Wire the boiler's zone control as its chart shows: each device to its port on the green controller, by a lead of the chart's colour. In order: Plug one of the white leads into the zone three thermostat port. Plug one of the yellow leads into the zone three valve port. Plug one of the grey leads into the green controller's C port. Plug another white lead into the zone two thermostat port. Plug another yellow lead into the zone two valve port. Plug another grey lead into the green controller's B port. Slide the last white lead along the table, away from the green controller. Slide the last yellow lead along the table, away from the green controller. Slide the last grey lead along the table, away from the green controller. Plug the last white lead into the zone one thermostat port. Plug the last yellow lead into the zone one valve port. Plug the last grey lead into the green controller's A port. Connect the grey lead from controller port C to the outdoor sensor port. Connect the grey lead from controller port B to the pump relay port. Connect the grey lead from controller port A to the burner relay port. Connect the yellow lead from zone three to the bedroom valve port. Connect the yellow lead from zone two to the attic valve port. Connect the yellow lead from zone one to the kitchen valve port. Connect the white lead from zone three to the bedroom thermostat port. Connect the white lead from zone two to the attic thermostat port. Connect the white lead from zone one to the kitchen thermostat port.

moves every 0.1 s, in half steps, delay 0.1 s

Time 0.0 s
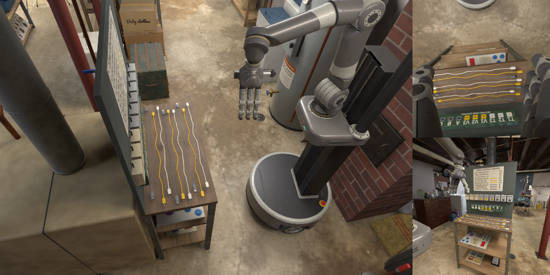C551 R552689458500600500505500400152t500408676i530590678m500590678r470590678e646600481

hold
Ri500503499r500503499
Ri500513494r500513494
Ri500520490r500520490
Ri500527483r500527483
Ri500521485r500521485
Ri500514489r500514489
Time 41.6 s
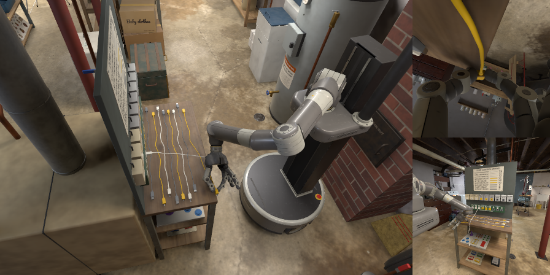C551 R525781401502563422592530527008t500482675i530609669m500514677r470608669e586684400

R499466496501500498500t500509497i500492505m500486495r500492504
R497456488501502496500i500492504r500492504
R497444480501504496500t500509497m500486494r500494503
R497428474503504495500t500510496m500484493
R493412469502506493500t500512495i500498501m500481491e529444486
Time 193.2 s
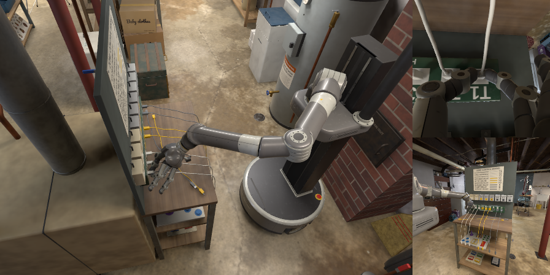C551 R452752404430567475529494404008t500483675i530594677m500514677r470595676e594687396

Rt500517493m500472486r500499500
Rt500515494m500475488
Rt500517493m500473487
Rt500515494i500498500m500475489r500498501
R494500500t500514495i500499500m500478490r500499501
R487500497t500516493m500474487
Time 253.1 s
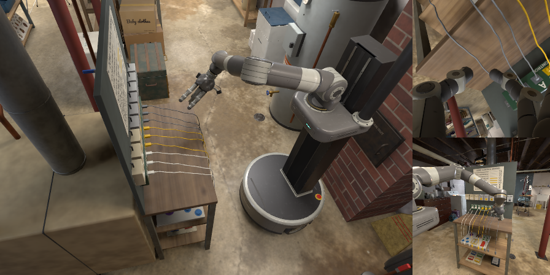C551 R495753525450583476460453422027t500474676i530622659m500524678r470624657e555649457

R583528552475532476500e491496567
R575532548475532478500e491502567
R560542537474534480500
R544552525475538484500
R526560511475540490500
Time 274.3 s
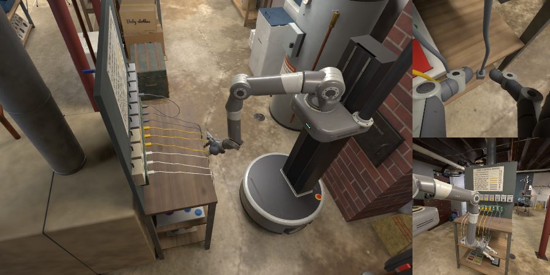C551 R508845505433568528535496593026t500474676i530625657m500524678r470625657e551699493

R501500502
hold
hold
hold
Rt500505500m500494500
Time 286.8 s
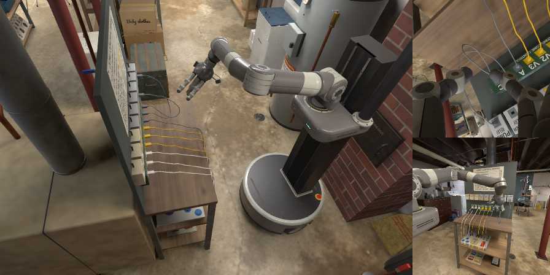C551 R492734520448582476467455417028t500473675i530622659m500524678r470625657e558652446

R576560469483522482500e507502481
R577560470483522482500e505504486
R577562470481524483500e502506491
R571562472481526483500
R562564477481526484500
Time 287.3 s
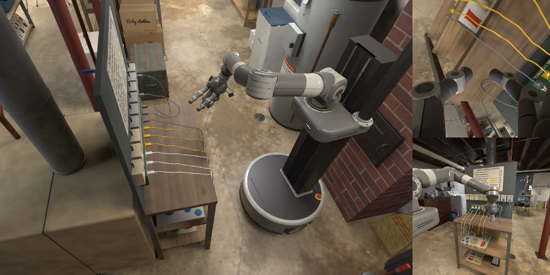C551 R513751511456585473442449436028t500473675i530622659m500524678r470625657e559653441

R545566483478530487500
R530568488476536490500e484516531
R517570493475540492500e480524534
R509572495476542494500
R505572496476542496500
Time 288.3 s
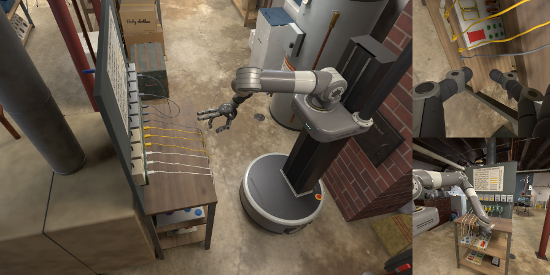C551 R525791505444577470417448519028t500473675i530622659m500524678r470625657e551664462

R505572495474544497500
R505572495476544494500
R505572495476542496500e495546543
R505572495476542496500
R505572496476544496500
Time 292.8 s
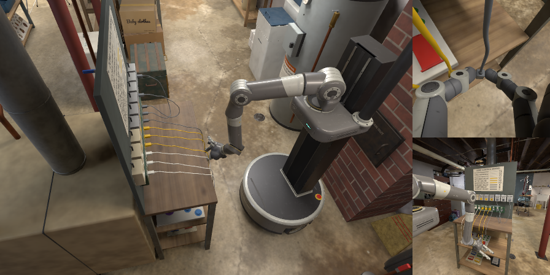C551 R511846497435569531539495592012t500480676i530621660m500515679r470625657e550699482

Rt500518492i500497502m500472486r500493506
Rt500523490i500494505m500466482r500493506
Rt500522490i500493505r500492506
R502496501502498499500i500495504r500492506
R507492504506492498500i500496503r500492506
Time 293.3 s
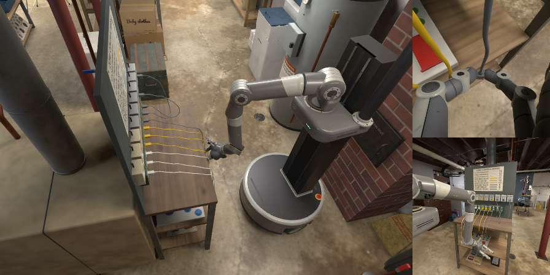C551 R511846497435569531538495592008t500482675i530611668m500513678r470616665e550699482

R515482510510482499500r500492505
R523474516514474498500i500499501r500492505
R529466523518466497500
R534460526520458499500r500493504
R537456527522456498500
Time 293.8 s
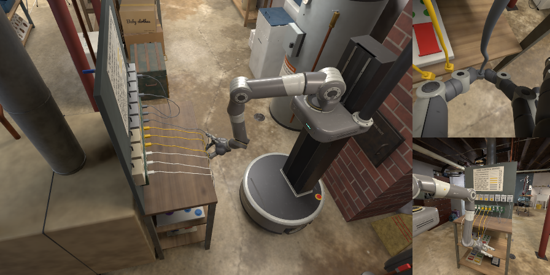C551 R517838501430567523515482597008t500482675i530608670m500513678r470605672e549695482

R537456527522456498500
R530452525522454498500r500497501e497480490
R521450523522454498500e497474488
R511446518522456498500i500499500r500497501e497470482
R504442515522456498500r500496501e496460478
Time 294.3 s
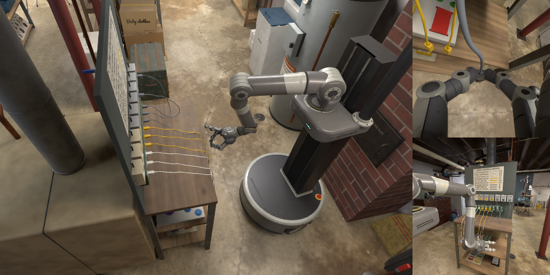C551 R525825508425566506473461588008t500482675i530608670m500513678r470598675e549688480

R499440513524456496500i500498501
R495438512524456497500i500495503
R494436510522454498500
R494438510522454496500e504468468
R495438512522456496500e505470457
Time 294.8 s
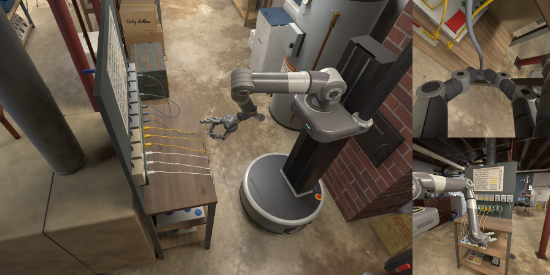C551 R524808510429569488438446557008t500482675i530603673m500513678r470594676e548677473

R494438510522456498500e506474461
R494438510522456498500
R492436510522456498500i500498501
R494438510522456496500
R494438508522456496500e509482464
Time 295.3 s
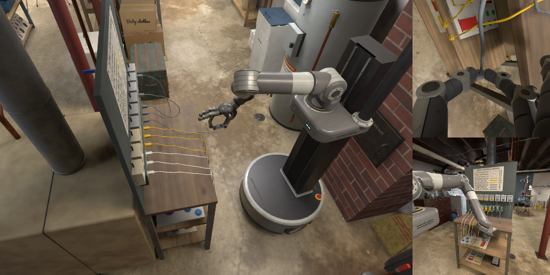C551 R523790513439575476421440513008t500482675i530601674m500513678r470594676e550668463

R492438508522456498500e509488458
R492438508522456498500e510488462
R492438508522456498500e510486470
R489436507522456498500e510490470
R479438506523460500500e511492466
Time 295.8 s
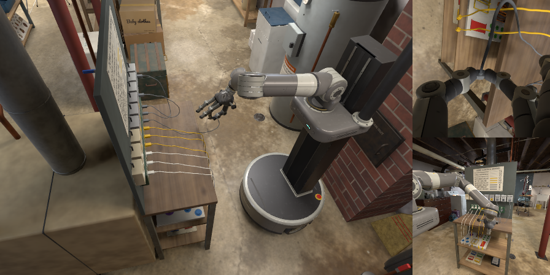C551 R522772515453583470424445466008t500482675i530600674m500513678r470594676e553664453

R464440504522462504500e511490472
R447440502522466511500e510494476
R432440502521470515500e510498475
R423440500519474517500e507496481
R419440500519474517500e506496486
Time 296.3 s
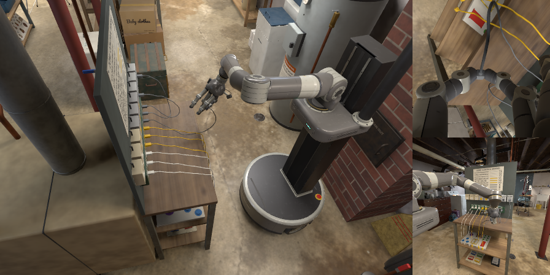C551 R508755516456586473446451432008t500482675i530600674m500513678r470594676e556662444

R418440502520474519500e505498488
R418442502520474519500e501504496
R417442500520474519500
R417442500520474521500
R418444502520474521500
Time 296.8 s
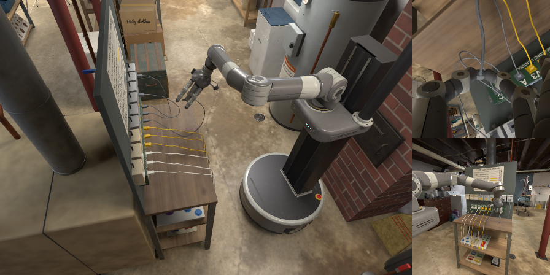C551 R485739517448583477474460412008t500482675i530600674m500513678r470594676e556662442

R418448504520474519500e492514515
R418460502520474519500
R417472500520474521500
R418482502520474521500
R418490502520474519500e484536533
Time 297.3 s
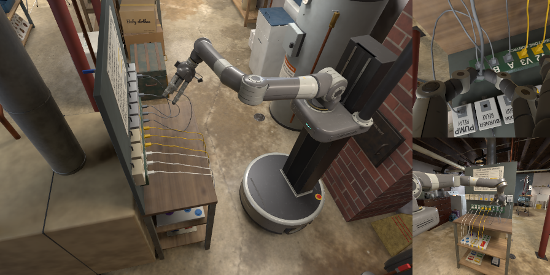C551 R461727517440577478505476403008t500482675i530600674m500513678r470594676e554665447

R422496503517476518500e488536532
R432496502515480519500e488530532
R452496501511486516500e492520523
R471496502507492511500e495512514
R485500500504496505500e498508507
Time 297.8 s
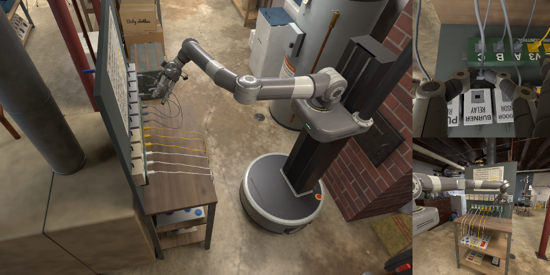C551 R443726518434571476526493404008t500482675i530600674m500513678r470594676e551673457

Re499504502
hold
hold
R492488500503500503500
R481478497505500505500
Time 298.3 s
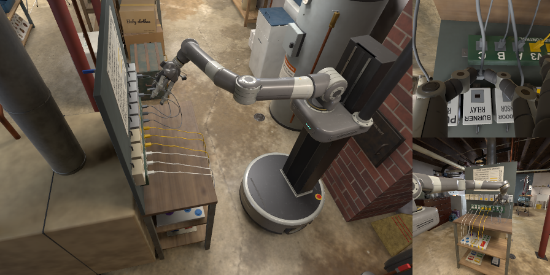C551 R442725518433570477528494404008t500482675i530600674m500513678r470594676e550674457

R469466494506498507500
R463462494508498508500
R467470494506500507500
R476486494503500503500
R487496497
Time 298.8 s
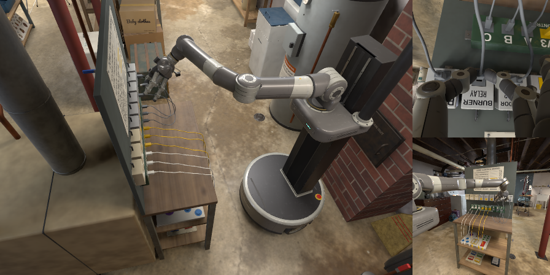C551 R433717516429568480529501404008t500482675i530600674m500513678r470594676e550673459

hold
hold
hold
R499500496
R496498495
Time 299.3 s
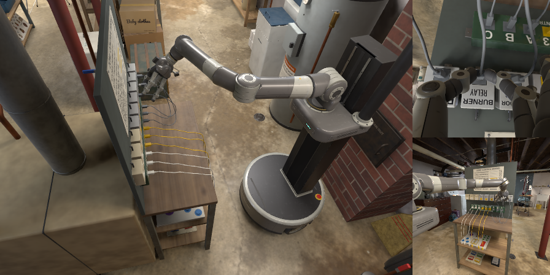C551 R432717516429568480529502404008t500482675i530600674m500513678r470594676e550673459

R493498496
R489500497
R487500499
R487498497
R482498495e497510511
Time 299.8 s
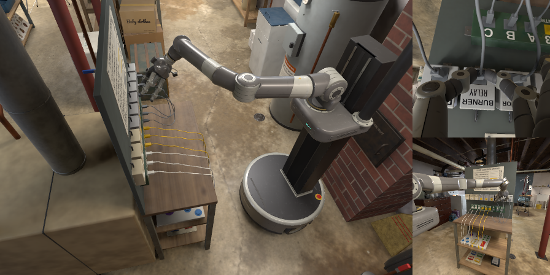C551 R430717515429568480529502404008t500482675i530600674m500513678r470594676e550673461

R480502495
R478502494
R475502492
R479502493
R484500494501502502500
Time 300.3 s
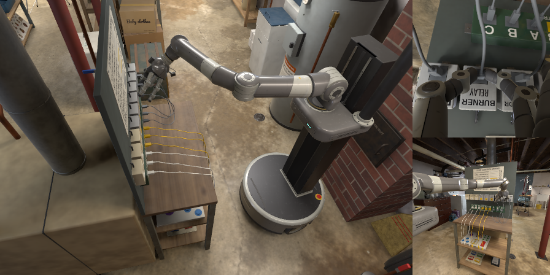C551 R427717515430568480529502404008t500483675i530600674m500514678r470595676e549675463

hold
hold
R495502497
R506502500
R506502500
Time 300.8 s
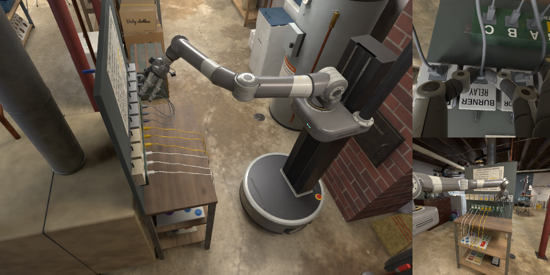C551 R428717515429568480529502404008t500482675i530600674m500514678r470595676e549674462

hold
hold
R491500496
R482500495
R482500495
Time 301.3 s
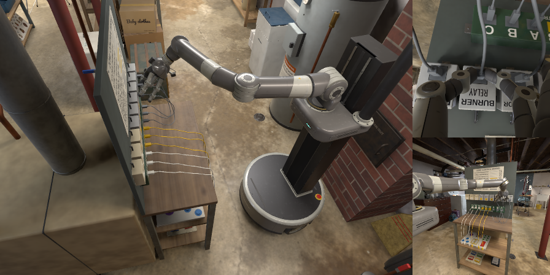C551 R428717515429568481529503404008t500482675i530600674m500514678r470595676e550674462

Rt500515494i500499500m500474488
R493500496t500505499m500491497
R499500498t500499500i500501500m500500501r500499500
R500502500t500498500m500501500
R500500500t500497500m500502500
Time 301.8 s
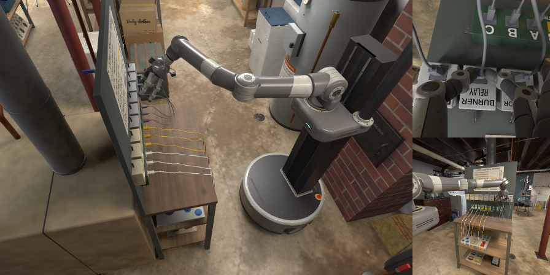C551 R428717515429568481529503404011t500481675i530601674m500516679r470595675e550674462

R504498501t500496500i500499500m500503499
R509492502t500492500i500510494m500509499r500513494
R521476515t500494500i500512492m500507499r500523488
R533460530t500497500i500513492m500505500r500519489e501478502
R541450545r500515489
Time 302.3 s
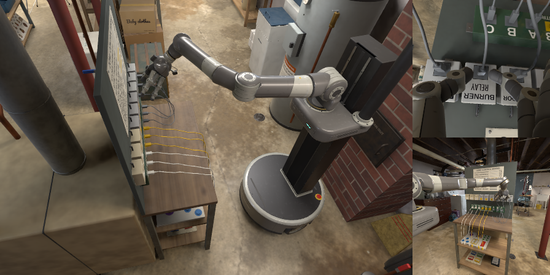C551 R431713517429568481528503404026t500474675i530610669m500523677r470612667e550672460

R540452549i500515488r500509492
R532468533498502499500i500512490r500507494
R526492511495504495500r500504497
R535510492492508492500i500504496
R555520483489514489500i500502498
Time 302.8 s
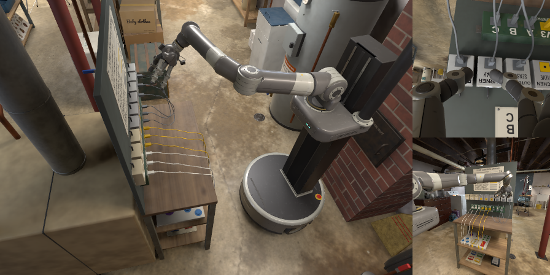C551 R441705525430569481526499403027t500474675i530623658m500524678r470625657e551665462

R574526475486520485500e516494438
R587532470481524483500
R591538469478524481500
R593538470478524481500
R592542473480526479500e524486450
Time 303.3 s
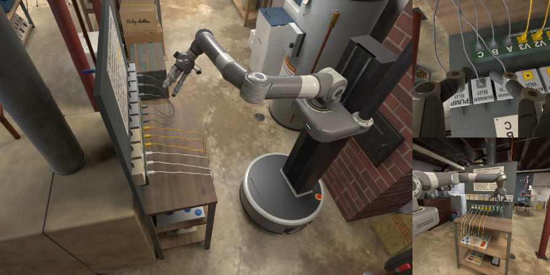C551 R463714517436574482504480402027t500474675i530624657m500524678r470624657e556661445

R590548471480526479500e521492457
R586554472478524479500e520490466
R583560477478524479500e515492473
R582562480478524479500e513494478
R579564478478524479500e511496480
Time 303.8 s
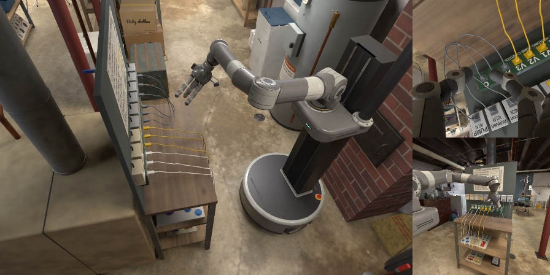C551 R488729510445581481476462411027t500474675i530624657m500524678r470624657e562658433

R579566478478526479500
R579566478478526481500
R582564480478524481500
R580564480478524481500e499502502
R576566481478526481500e495508505
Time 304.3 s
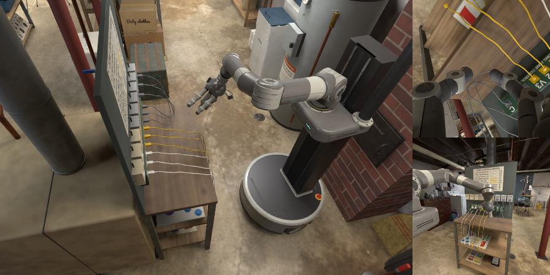C551 R510747504454585475448451430027t500474675i530624657m500524678r470624657e564656430

R570566483478526481500e491506513
R556568485477530484500e487506520
R539570489476534488500e481508530
R523572494475538492500e477512537
R512574497474542495500e474514542
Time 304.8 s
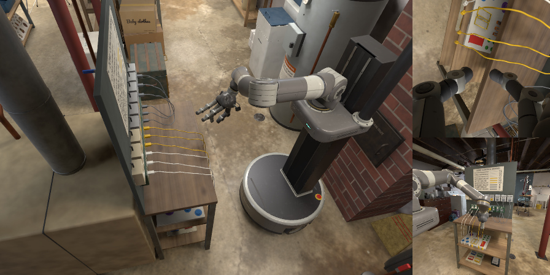C551 R526766499457585469424447461027t500474675i530624657m500524678r470624657e561658435

R505574496474544495500e475518551
R505572496474544495500e476520548
R505572496476544496500e478524550
R505574496476544496500e479526551
R505574496474544497500e480536549
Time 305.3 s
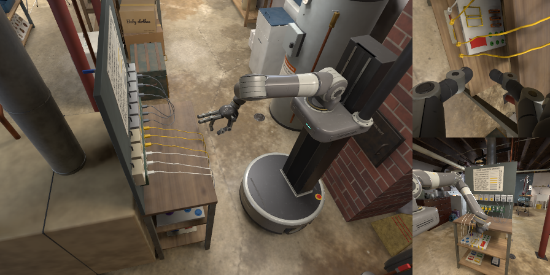C551 R527787498446578469416447511027t500474675i530624657m500524678r470624657e554663448

R505574496474544497500
R505574495474544497500
R505572495474544495500e487538551
R505572495476544494500e491544544
R505574495476544496500e492548546
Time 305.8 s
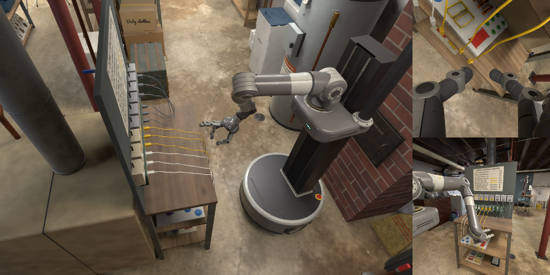C551 R528808497437573475429459558027t500474675i530624657m500524678r470624657e549674464

R505574496474544497500
R505572495474544497500e498550546
R505572495474544495500e502554539
R504572493476544494500
R503566495478540496500
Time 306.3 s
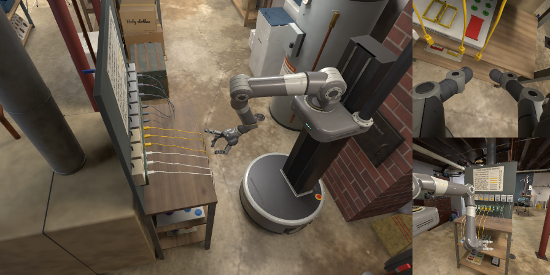C551 R529829496431571485461481590027t500474675i530624657m500524678r470624657e549688477

R503556495481532497500
R503538497487522497500
R503522497493514498500
R501510498498506499500
R500502500
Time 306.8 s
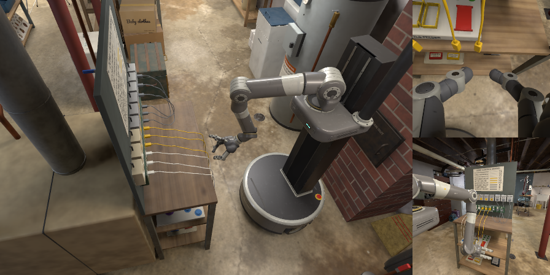C551 R529841495430571492484494599027t500474675i530624657m500524678r470624657e550698486

R501498502500500500500
hold
R498500499500502500500e499502490
R491504496500508500500
R483506492500518500500
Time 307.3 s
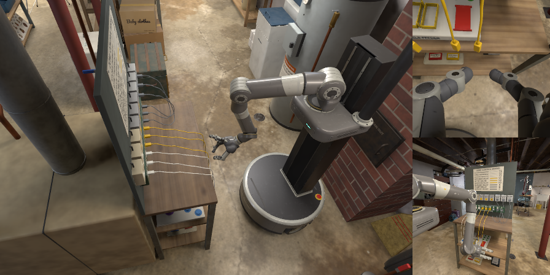C551 R529841495429571494486494599027t500474675i530624657m500524678r470624657e550698485

R472508489501530502500
R465512485501538502500
R462514482500540500500
R462512482500538500500
R463510485501528502500
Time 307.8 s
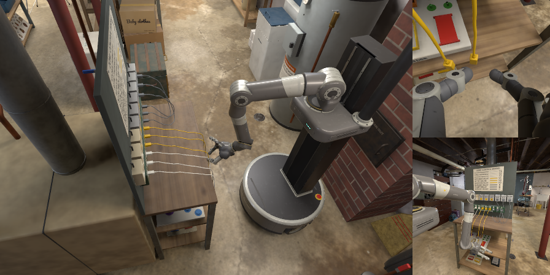C551 R520844492430570516517495598027t500474675i530624657m500524678r470624657e550698480

R468508488500516500500e501504475
R473504493
R481502497
R489500499
hold
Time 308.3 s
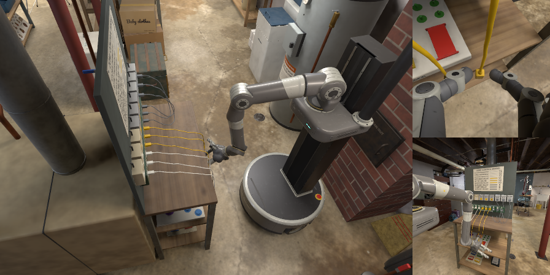C551 R513846490432570523527495596027t500474675i530624657m500524678r470624657e550699475

hold
hold
R500502500501500504500
R500502500504500505500t500503500m500497500
R501502498503500503500t500504500m500496500
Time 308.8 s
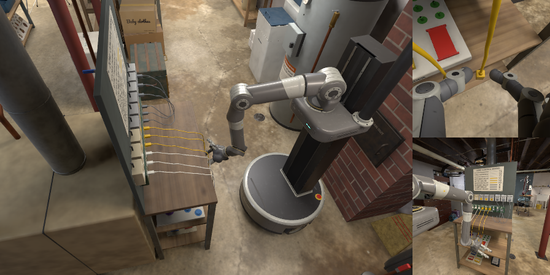C551 R512846490431569523527495596027t500474675i530624657m500524678r470624657e550699475

R499500498501500502500m500496500
Rt500504500m500496500
R501500502t500504500m500496500
Rm500496500
Rt500504500m500496500
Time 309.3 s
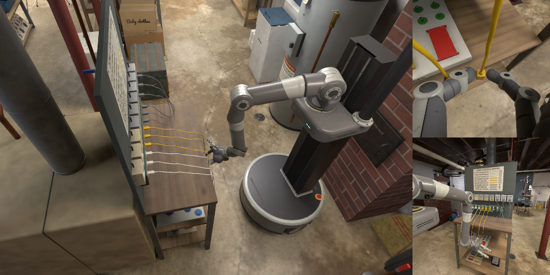C551 R512846489430568524527494596015t500479675i530624657m500518678r470624657e551701475

Rt500504500m500496500
Rt500502499m500495498
Rt500511496i500495504m500482493r500497502
Rt500519492i500493506m500471486r500493506
Rt500521491i500492506m500468484r500493506
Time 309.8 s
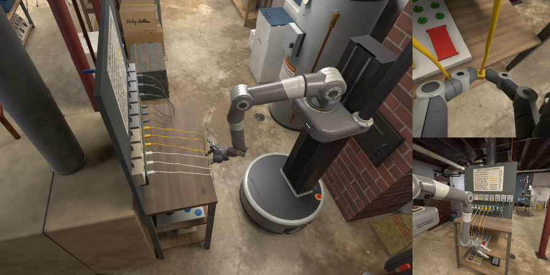C551 R512846490430568524527494596010t500482675i530622659m500515677r470622659e551701475

Ri500492506r500492506
R505494503502496501500i500492506r500492506
R510488508506490500500i500492505r500492506
R520478513512478499500i500492505m500469484r500492505
R528468519516468498500i500492505
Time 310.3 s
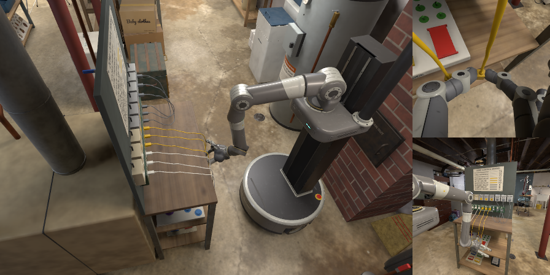C551 R514844491429567522521491597008t500482675i530609668m500514677r470611668e550700475

R536460525520462499500i500492505
R539456529523456500500i500492504r500495503
R539454529524454497500i500492504r500493503e497482490
R535450528524454497500e498480484
R525446524525454499500i500496502r500496502
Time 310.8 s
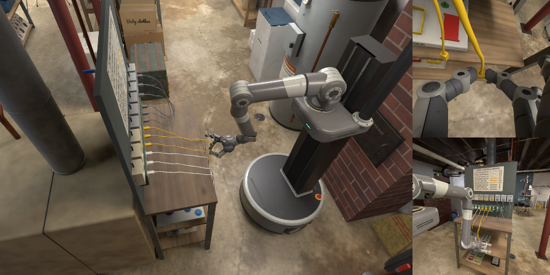C551 R524832497425566506482470594008t500482675i530597675m500514677r470600674e549694474

R516442520525454499500r500496502
R507436517525454499500
R499434513524456497500e501460465
R495432512524456497500e503462460
R492430510525454499500e504462462
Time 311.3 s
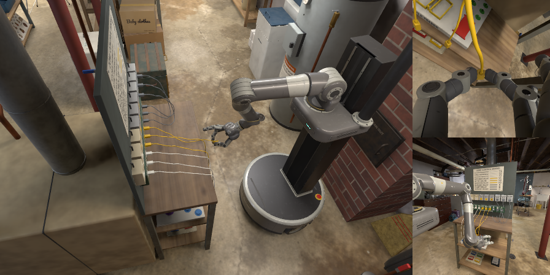C551 R527814502427568489444451567008t500482675i530595676m500514677r470595676e549685467

R493432512525454499500
R495432512524454497500e508466461
R492430510524454497500e510468460
R494432510524456497500e512476459
R492432510522456498500e512480459
